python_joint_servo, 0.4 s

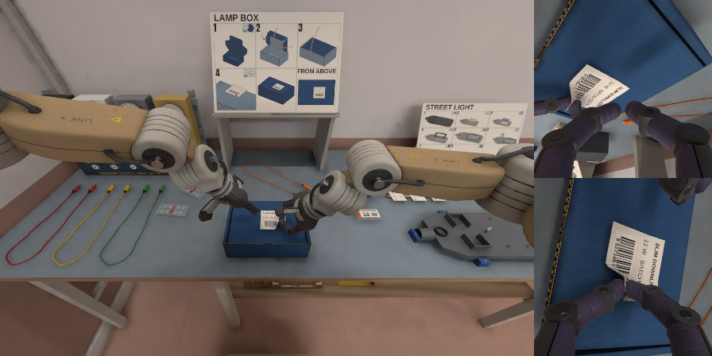R joints 87 22 -93 103 -57 -21 151, 450 -45 902, 35 40 -85, 89 13 43, 0, tips 0 -4 145, 0 7 146. L joints 107 16 -112 101 -47 -8 40, 467 44 946, 35 -36 -87, 71 70 0, 3, tips 0 10 146, 0 -9 146. Torso joints 492. Base. Head 0 41. Camera 107 -1 1369, 75 0 -66, 0 -100 0
right.servo_j([1.516, 0.384, -1.631, 1.793, -0.999, -0.369, 2.634])
right.gripper.move(0.000)
right.move_thumb(0.000, -0.004, 0.145)
right.move_index(0.000, 0.007, 0.146)
left.servo_j([1.872, 0.282, -1.948, 1.765, -0.823, -0.135, 0.691])
left.gripper.move(0.003)
left.move_thumb(0.000, 0.010, 0.146)
left.move_index(0.000, -0.009, 0.146)
torso.move(0.492)
base.move(0.000, 0.000, 0.000)
head.move(0.001, 0.720)

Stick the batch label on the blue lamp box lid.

right.servo_j([1.522, 0.366, -1.619, 1.731, -1.026, -0.284, 2.630])
right.move_thumb(0.000, 0.011, 0.137)
right.move_index(0.000, -0.016, 0.133)
left.servo_j([1.864, 0.267, -1.948, 1.753, -0.822, -0.140, 0.693])
left.gripper.move(0.004)
left.move_index(0.000, -0.010, 0.147)
